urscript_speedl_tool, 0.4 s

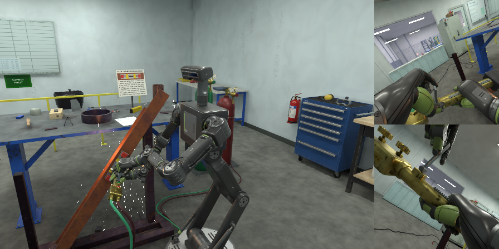R -469 807 1324, -70 58 -42, -53 -81 -25, 0, tips 76 59 100, 20 34 82, 6 28 75, -8 25 73, -19 25 74. L -376 685 1277, -44 88 20, 90 42 15, 26, tips 15 -19 125, 15 -75 126, 6 -43 74, -10 -40 66, -22 -39 59. Base. Camera 1606, 0 29 96, 100 -1 0

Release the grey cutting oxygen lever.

speedl(in_tool([0.000, 0.001, -0.003, 0.00, 0.00, 0.00]), a=5) # right
rq_move(255) # right
set_thumb([0.000, 0.000, 0.000]) # right
set_index([0.000, 0.000, 0.000]) # right
set_middle([0.000, 0.000, 0.000]) # right
set_ring([0.000, 0.000, 0.000]) # right
set_little([0.000, 0.000, 0.000]) # right
speedl(in_tool([0.002, 0.001, -0.006, 0.00, 0.00, 0.00]), a=5) # left
rq_move(186) # left
set_thumb([0.000, 0.000, 0.000]) # left
set_index([0.000, 0.000, 0.000]) # left
set_middle([0.000, 0.000, 0.000]) # left
set_ring([0.000, 0.000, 0.000]) # left
set_little([0.000, 0.000, 0.000]) # left
set_base([0.000, 0.000, 0.000])
